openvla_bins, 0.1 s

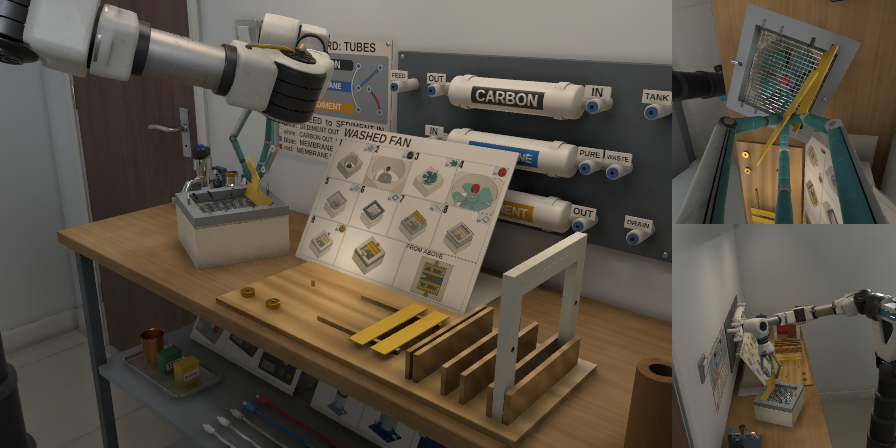R -173 -100 1365, -20 96 22, 95 13 30, 0, tips 0 -8 199, 4 3 199, -4 3 199. Base. Camera 513, -1 -95 -32

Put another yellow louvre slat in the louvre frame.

124 132 136 127 122 125 12 128 128 128 128 128 128 128 128 128 128 128 128
